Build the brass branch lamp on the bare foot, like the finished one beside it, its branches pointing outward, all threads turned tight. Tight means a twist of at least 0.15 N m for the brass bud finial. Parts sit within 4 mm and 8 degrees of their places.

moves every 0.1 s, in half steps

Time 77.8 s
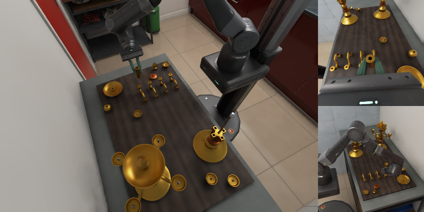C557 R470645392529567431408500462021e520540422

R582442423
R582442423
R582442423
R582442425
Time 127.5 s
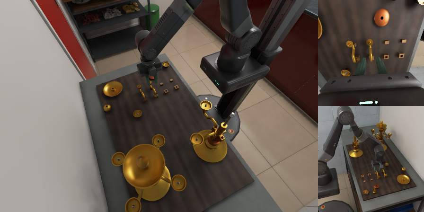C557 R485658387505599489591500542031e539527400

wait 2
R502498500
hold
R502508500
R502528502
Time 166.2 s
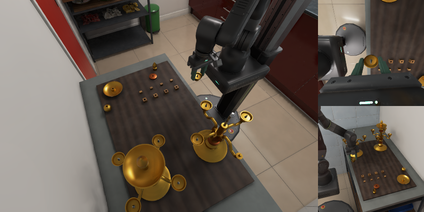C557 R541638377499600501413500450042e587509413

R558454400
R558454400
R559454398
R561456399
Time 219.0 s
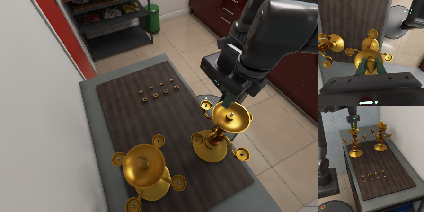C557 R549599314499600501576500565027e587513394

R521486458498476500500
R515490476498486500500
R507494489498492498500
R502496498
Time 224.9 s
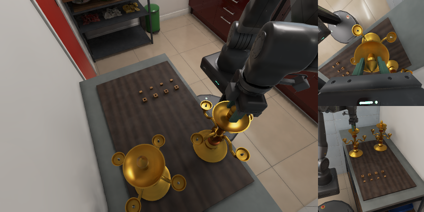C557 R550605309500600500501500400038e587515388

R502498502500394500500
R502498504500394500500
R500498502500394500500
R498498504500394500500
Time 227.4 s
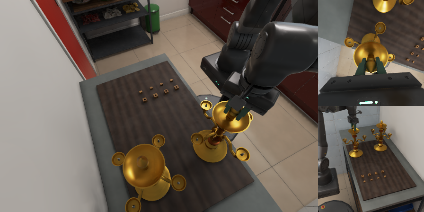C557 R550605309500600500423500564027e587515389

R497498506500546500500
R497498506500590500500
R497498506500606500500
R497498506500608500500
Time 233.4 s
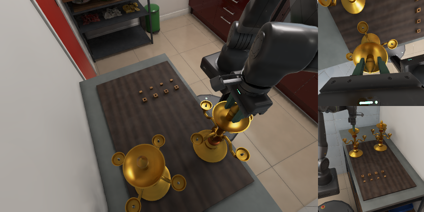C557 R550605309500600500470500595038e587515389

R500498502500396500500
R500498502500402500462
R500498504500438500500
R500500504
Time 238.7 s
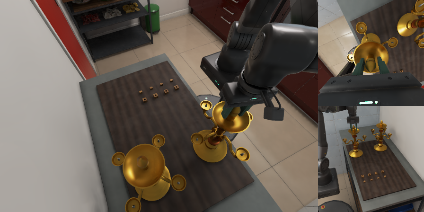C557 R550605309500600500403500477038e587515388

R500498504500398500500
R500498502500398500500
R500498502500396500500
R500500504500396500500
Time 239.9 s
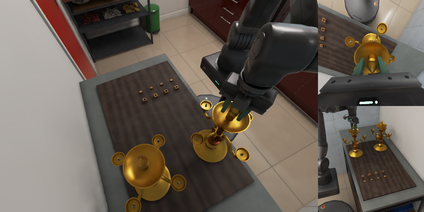C557 R550605309500600500585500448038e587515388

R500500502500396500500
R500498504500396500500
R500498504500396500500
R500498502500398500500
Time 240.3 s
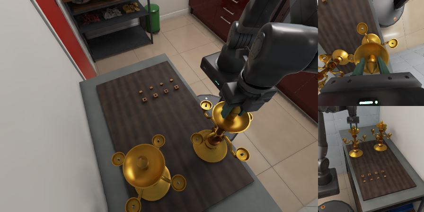C557 R550605310500600500597500525038e587515388

R500500502500398500500
R502500502500396500500
R502498504500396500500
R500498504500396500500
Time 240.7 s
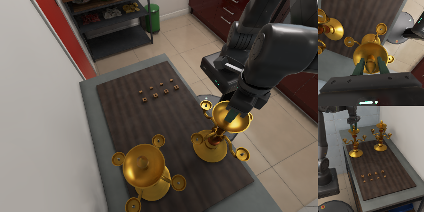C557 R550606309500600500551500586038e587515388

R500498502500396500500
R500498502500396500500
R500500502498400500500
R500500504498432500500
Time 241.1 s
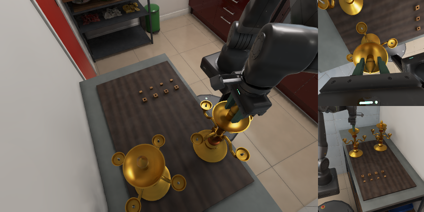C557 R550606309500600500476500597038e587515388

R500498504500474500500
hold
R500498502500500500462
hold
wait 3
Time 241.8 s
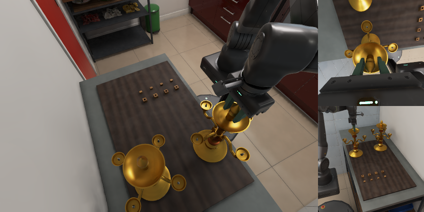C557 R550605309500600500464500593038e587515388

hold
hold
hold
hold
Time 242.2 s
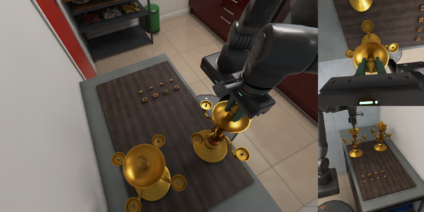C557 R550605309500600500464500593027e587515388

hold
R499500506500544500500
R499500506500588500500
R499500506500604500500
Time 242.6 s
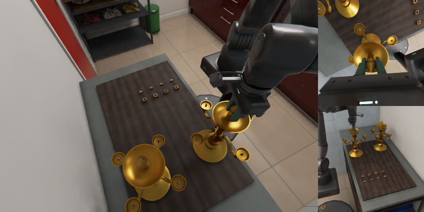C557 R550605309500600500506500600027e587515388

R499500506500604500500
R499500506500604500500
R499500506500606500500
R499500506500606500500
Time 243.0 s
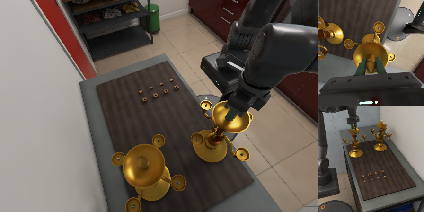C557 R550606309500600500575500566027e587515388

R499500506500604500500
R500500504500604500500
R498500504500606500500
R498500504500606500500
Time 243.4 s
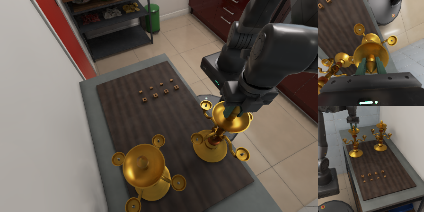C557 R550606309500600500600500493027e587515388

R498500504500606500500
R498500504500606500500
R498500504500604500500
R497500506500604500500
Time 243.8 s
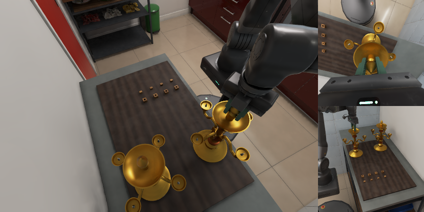C557 R551606309500600500566500425027e587515388

R495500505500606500500
R495500505500606500500
R495500505500606500500
R495500505500606500500
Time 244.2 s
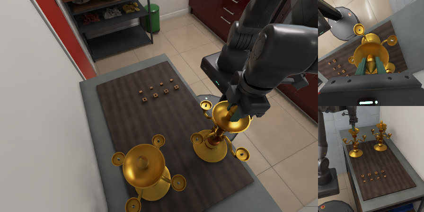C557 R551606309500600500492500400027e587515388

R495500505500600500500
R495500505500576500500
R495500505500550500500
R500498504500478500500
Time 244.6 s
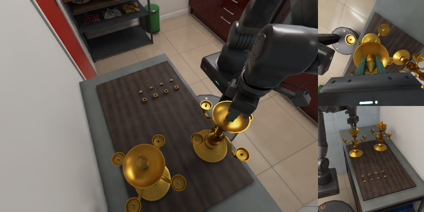C557 R550606309500600500450500413027e587515388

hold
hold
hold
hold
R500498502500518500500
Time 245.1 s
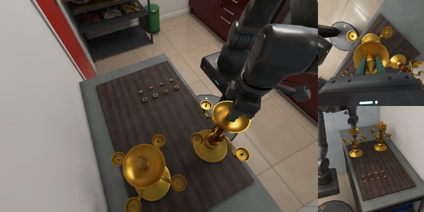C557 R550606309500600500462500408027e587515388

R500498502500538500500
R500498502500548500500
R500498502500550500500
R500498502500550500500
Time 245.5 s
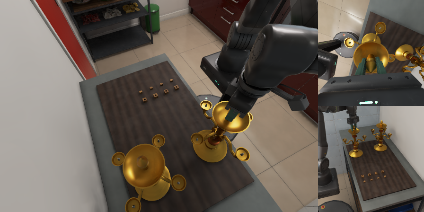C557 R550606309500600500432501426028e587515388

R500498502500546500517
R500498502498530500500
hold
hold
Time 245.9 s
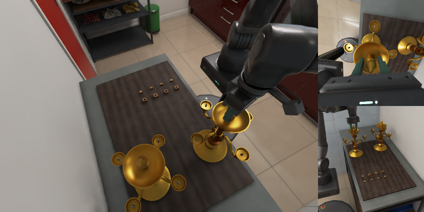C557 R550606309500600500421500439045e587515388

hold
hold
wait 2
R502474504500500500526
R499450506
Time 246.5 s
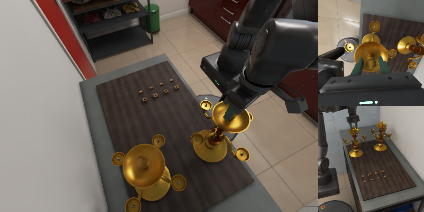C557 R550602309500600500420500439044e587514389

R490446517
R480456532
R470472561
R471484587
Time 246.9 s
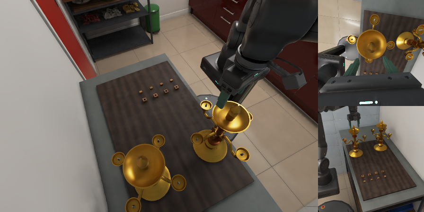C557 R546594319501600500420500439070e587512396

R498484602
R527480608
R544478606
R545480596
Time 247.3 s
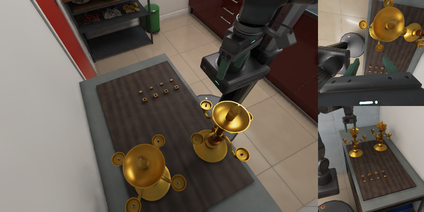C557 R551590341500600499420500439070e593509417

R535484573
R522490549
R511496524
R503498506
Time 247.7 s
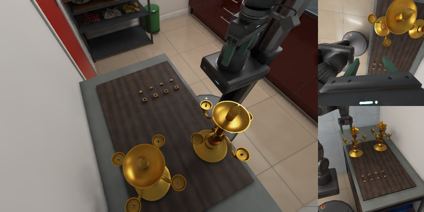C557 R556588351500600499420500439070e598509430

hold
hold
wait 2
R500500500
R500500498
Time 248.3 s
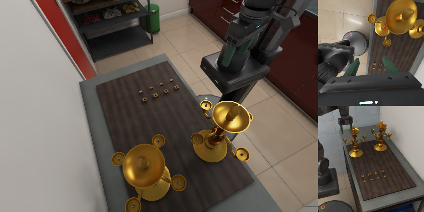C557 R556588350500600500420500439070e598509430

hold
hold
hold
hold
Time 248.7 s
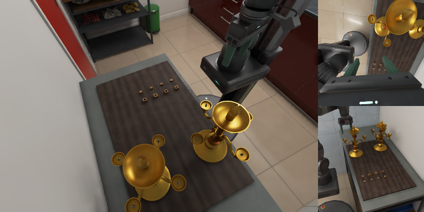C557 R556588350500600500420500439070e598509430

hold
hold
hold
hold
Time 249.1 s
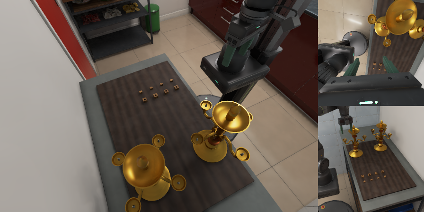C557 R556588350500600500420500439070e598509430

done
